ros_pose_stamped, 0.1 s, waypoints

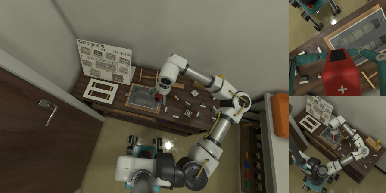R 455 -65 186, 0 4 -100, 94 34 2, 39, tips 0 -28 197, 29 10 199, -13 13 196. Base. Camera 161 -1 954, 36 4 -93, 9 -100 0
pose: {position: {x: 0.4554, y: -0.0652, z: 0.1864}, orientation: {x: -0.573, y: -0.819, z: -0.019, w: 0.012}}
gripper: {position: 0.0385}
thumb: {thumb_x: 0.0000, thumb_y: -0.0276, thumb_z: 0.1974}
index: {index_x: 0.0291, index_y: 0.0104, index_z: 0.1985}
middle: {middle_x: -0.0130, middle_y: 0.0131, middle_z: 0.1962}
base: {forward: 0.0000, left: 0.0000, turn_left: 0.000}

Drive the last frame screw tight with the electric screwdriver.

pose: {position: {x: 0.4557, y: -0.0653, z: 0.1892}, orientation: {x: -0.573, y: -0.819, z: -0.019, w: 0.010}}
gripper: {position: 0.0235}
thumb: {thumb_x: 0.0000, thumb_y: 0.0050, thumb_z: 0.1861}
index: {index_x: -0.0151, index_y: -0.0153, index_z: 0.1785}
middle: {middle_x: 0.0153, middle_y: -0.0082, middle_z: 0.1822}
base: {forward: 0.0001, left: 0.0000, turn_left: 0.000}
